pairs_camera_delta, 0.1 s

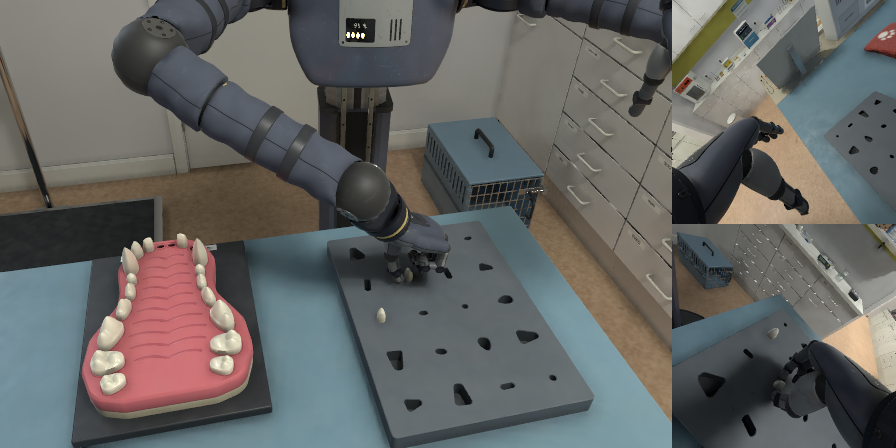R 111 73 935, -2 78 63, 88 -29 39, 10, tips 15 29 124, 15 65 125, 6 44 74, -10 40 66, -21 39 60. L 375 -106 713, -2 78 63, -8 -63 77, 96, tips 15 12 123, 21 -106 124, 4 -106 125, -13 -107 122, -28 -104 102. Base. Camera 682, 2 -78 -63

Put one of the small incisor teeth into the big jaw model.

R: position x=+0 y=+0 z=+1 rotation rx=+0.0 ry=-0.1 rz=+0.1 grip=-5 thumb thumb_x=+0 thumb_y=+5 thumb_z=+0 index index_x=+0 index_y=-4 index_z=+0 middle middle_x=+0 middle_y=+0 middle_z=+0 ring ring_x=+0 ring_y=+0 ring_z=+0 little little_x=+0 little_y=+0 little_z=+0 | L: position x=+0 y=+1 z=+0 | base forward=+0 left=+0 turn_left=+0.0
